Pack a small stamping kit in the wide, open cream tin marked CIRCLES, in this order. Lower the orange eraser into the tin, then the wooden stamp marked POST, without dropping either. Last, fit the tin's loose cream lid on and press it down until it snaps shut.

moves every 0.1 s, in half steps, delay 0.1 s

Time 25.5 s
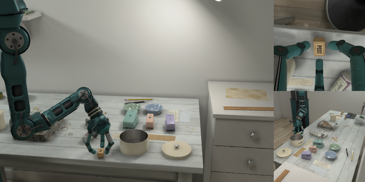C522 R459678533500600499417500556046t500469653i527515653m473516652e387638515

hold
Rt500506500i496497500m504498500
hold
Rt500506500i496497500m504498500
Rt500506500i495497500m504498500
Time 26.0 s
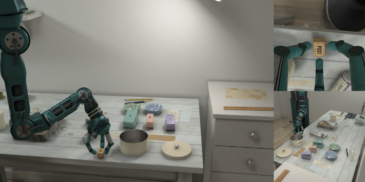C522 R459678533500600500417500556039t500473653i524514653m475514652e387638515

Rt500506500m504498500
Rt500506500i495497500m504498500
Rt500500499i499500500m504497500
Rm505497500
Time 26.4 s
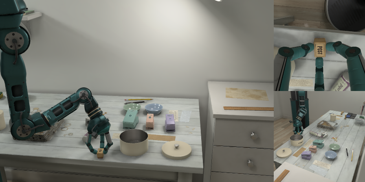C522 R459678533500600500417500556030t500479653i521512653m479512653e387638515

Rt500507497i493496496m506497497
Rt500513495i486492493m510494494
Rt500513496m508495495
Rt500511496i487492494
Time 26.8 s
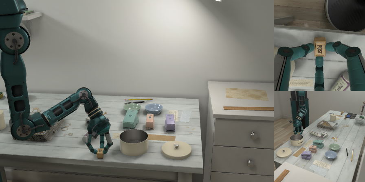C522 R459678533500600500417500556026t500479652i520512652m483510652e387638515

Ri487492494
Ri487492494
Ri487491494
Ri487491494
Ri488491494
R500496500i488491494
R500484500i488491494e500484500
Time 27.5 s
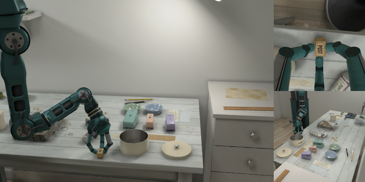C522 R459678533500600499417500556025t500480652i520512652m483510651e387638515

R500468500i488491494e498466499
R500454500i488491494e500456500
R500446500i488490494e502456501
R500448500i488490494m507496497e502456501
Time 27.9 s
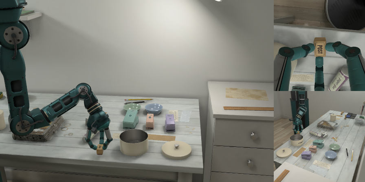C522 R459671533500600500417500556025t500480653i520512652m483510651e387632515

R500456500i488490494e500456500
R500458500i488490494e500458500
R500460500i488490494e500458500
R500466500i488490494e498458499
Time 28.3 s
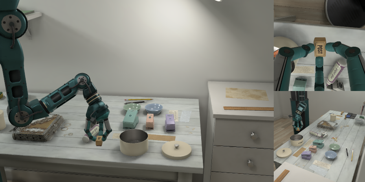C522 R459661533500600499417500556025t500480653i520512652m483510651e388623515

R500480500i488489494e496468498
Ri488489494
Ri488489494
Rt501511495i488489494
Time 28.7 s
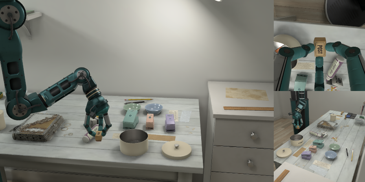C522 R459657533500600500417500556025t500480653i520511652m483510651e387617515

Ri488489494m506496497
Rt501511495i488489493
R511496505i488489493
R527490513i488489493
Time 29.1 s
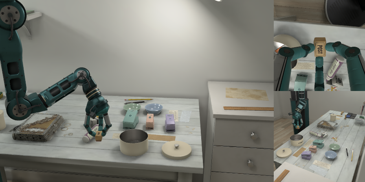C522 R459656533500600500417500556025t500480652i520511652m483510651e387617515

R542488519504506502500t501512495i488488493
R549490522509520504500t501512495i488488493
R548494521512530504500t501512495i487488493m507496497
R542498519512534504500t501513495i487488493
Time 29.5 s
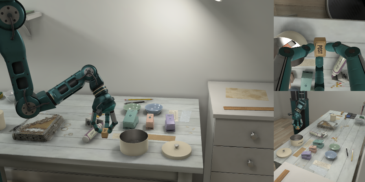C522 R466655536499600503421497561025t500480652i520511652m483510651e396617519

R537498516512534504500t501513495i487487493
R535498515513534504500t501513494i486487492m508495496
R535498515513536504500t501513494i486487492
R533500514511536505500t501514494i486486492
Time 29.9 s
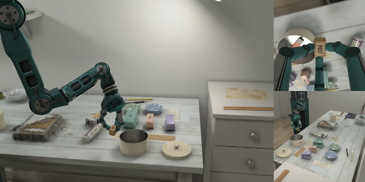C522 R475654540498599513439489578025t500480653i520511652m483510651e407615523

R533500514511534505500t501513494i485486491
R532500516512534504500t501513494i485486491
R533500514512536504500t501513494i485486491m509495496
R535500515513534504500t501514494i485485491
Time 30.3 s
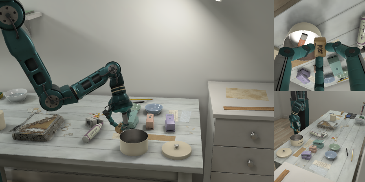C522 R482654544499598522462479590025t500480653i520511652m483510651e416613526

R536502518513532506500t501514494i485485491
R538504519511532505500t501514494i485485491m510494496
R533506514509526504500t501514493i484485490m510494495
R528508511506518501500t501515493i484485490
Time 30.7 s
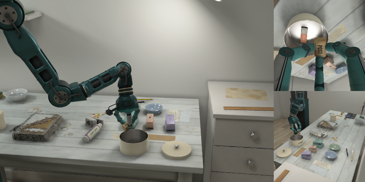C522 R491655548502595531488469594025t500480653i520511652m483510651e427609528

R516506508504512500500t501515493i485485490
Rt501514494i485485491
Rt501514494i485485491m509495496
R500500500t501514494i485485491
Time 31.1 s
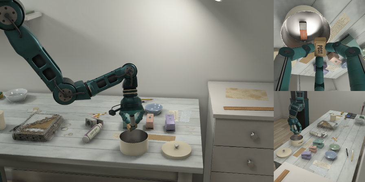C522 R494656550504594533495467594025t500480653i520511652m483510651e429608528

Rt501515494i485485491
R502514501t501515493i485485491
R502532501499500502500t501515493i485485491
R503550499t501515493i485484491
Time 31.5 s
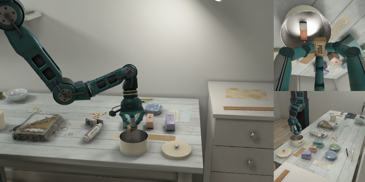C522 R494658550503594533495467594025t500480653i520511652m483510651e429608528

R503562499t501515493i485484491
R500560500t501515493i485484491m508495496
R500550500t501515493i485484491
R500534500498500499500t501515493i485484491
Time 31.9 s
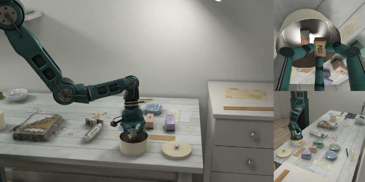C522 R494671550503594533496467594025t500480653i520511652m483510651e429608528

R500524500t501515493i485484491
R500512500t501515493i485484491
Rt501515493i486484490
Rt501515493i486484490
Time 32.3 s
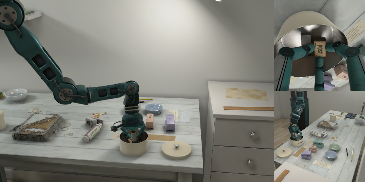C522 R494675550503595533495468594025t500480653i520511652m483510651e429608528

R498500499t501515493i486484490
Rt501514494i485486492m507496497
R500500500t501507497i493492496m503498498
Rt500499500i500500501m500500501
